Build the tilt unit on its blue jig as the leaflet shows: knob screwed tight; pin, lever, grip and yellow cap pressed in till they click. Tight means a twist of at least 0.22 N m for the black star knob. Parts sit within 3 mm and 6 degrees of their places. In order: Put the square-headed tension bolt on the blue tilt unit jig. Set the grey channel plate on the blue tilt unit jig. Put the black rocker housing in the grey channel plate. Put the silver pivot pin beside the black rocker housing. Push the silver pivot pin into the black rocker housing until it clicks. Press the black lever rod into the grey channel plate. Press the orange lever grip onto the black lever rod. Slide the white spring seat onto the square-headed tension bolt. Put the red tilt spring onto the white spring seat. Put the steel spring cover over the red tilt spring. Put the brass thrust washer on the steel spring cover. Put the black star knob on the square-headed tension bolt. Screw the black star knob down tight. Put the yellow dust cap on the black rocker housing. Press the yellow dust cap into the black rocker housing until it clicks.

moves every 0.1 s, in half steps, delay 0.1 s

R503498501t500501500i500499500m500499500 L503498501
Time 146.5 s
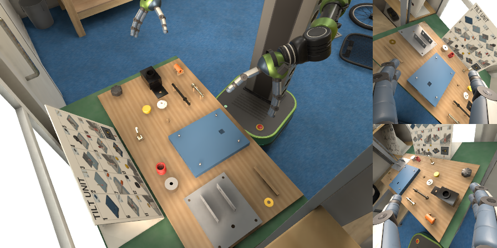C557 R458665470492558419410530530126t500425646i512574647m488574647e527616543 L544657373449566445414462534126t500575645i512426647m488426647e631619472

R503492501503498503500t500509500i500491500m500491500 L503498501499504498500
R503482501507498510500t500512500i500488500m500488500 L503498501497510497500
R502474499512494519500t500511499i500489499m500489499 L501500502496520493500
R502470499517490526500t500510499i500490499m500490499 L501502504493530492500
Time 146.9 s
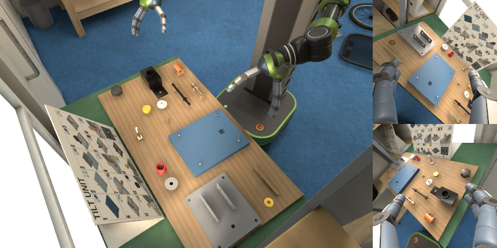C557 R458664470491560421408526530111t500435646i512563647m488563647e528616543 L544657373448566446415464538126t500575645i512426647m488426647e631619472

R502476499518486532500t500511500i500489500m500489500 L500502506490536488500
R502486499521484535500t500512500i500488500m500488500 L499504511490540488500
R500500500522482537500t500512500i500488500m500488500 L498504513488542487500
R499510503522480537500t500512500i500488500m500488500 L497506516486544488500
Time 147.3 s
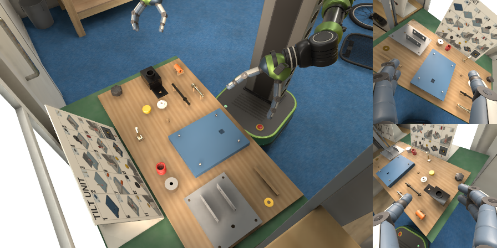C557 R458661470485567427403505524083t500449645i512550647m488550647e531617542 L544657374442567454423472557126t500575645i512426647m488426647e629619468

R499520504520478536500t500512500i500488500m500488500 L495506518486544490500
R498524507520476536500t500512500i500488500m500488500 L496506520485544492500
R500524506520474536500t500512500i500488500m500488500 L496508520485544492500
R499520504520474536500t500512500i500488500m500488500 L496508520483544493500
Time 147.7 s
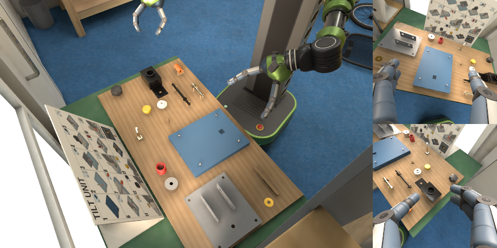C557 R457664471479571433402481510054t500464646i512535647m488535647e532617542 L542659378435567464440483578126t500575645i512426647m488426647e627618462

R503514501519472534500t500512500i500488500m500488500 L494508521484544495500
R503508501518472532500t500505500i500496500m500496500 L495508523484544497500
R504504501518470532500t500508498i500494499m500494499 L495510523485544498500
R504504501518470532500t500504500i500496500m500496500 L493508523483544499500
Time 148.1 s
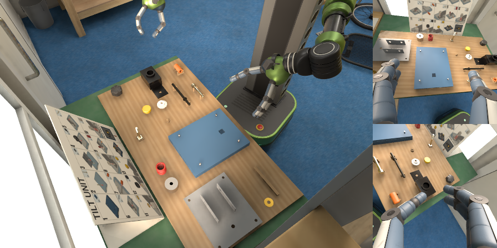C557 R457667471475573437408461491032t500475645i512524647m488524647e533617541 L541661381429566476462493592126t500575645i512426647m488426647e624617457

R506504498518470532500t500504500i500495500m500495500 L493508523482542502500
R506504498516468531500t500506499i500495499m500495499 L493508523482542502500
R506504498516468531500t500516494i500487496m500487496 L493510523484544503500
R506504498517466528500t500503499i500497499m500497499 L492508521483544505500
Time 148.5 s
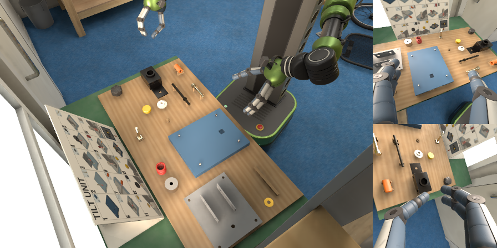C557 R458668470473575439421446470018t500483644i512518646m488518646e535618541 L539662385424563488487503599126t500575645i512426647m488426647e622616453

R507504496517466528500t500494502i500503501m500503501 L493510523483544507500
R507504496517466528500 L492510521483544507500
R507504496517464528500i500504502m500504502 L492512521486544509500
R507504496517464526500 L492510521487544511500
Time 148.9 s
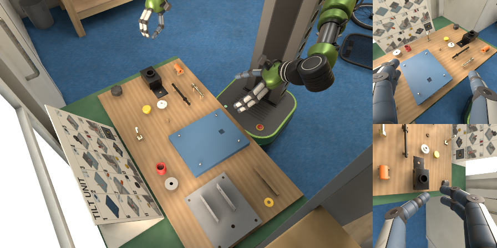C557 R458669470472576441440438449020t500481645i512518646m488518646e536618540 L538664389420559503513514598126t500575645i512426647m488426647e619614448

R509504495516464524500 L494512521487542511500
R507504496518464524500 L493510519487542512500
R508504493518464524500 L493510517489544512500
R508504493518462524500 L493512517490544514500
